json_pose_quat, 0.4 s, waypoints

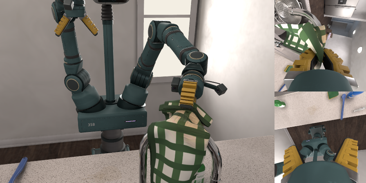R 444 -138 522, 0 0 -100, 0 -100 0, 87. L 783 148 371, 80 -46 -38, 32 -19 93, 3. Camera 1304 -86 625, -92 18 -35, 19 98 0
{"right": {"position": [0.444, -0.138, 0.522], "rotation": [0.000, -1.000, 0.000, 0.000], "gripper": 0.087}, "left": {"position": [0.783, 0.148, 0.371], "rotation": [0.483, 0.720, 0.413, 0.279], "gripper": 0.003}}

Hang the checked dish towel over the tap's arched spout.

{"left": {"position": [0.796, 0.141, 0.321], "rotation": [0.468, 0.731, 0.419, 0.265]}}
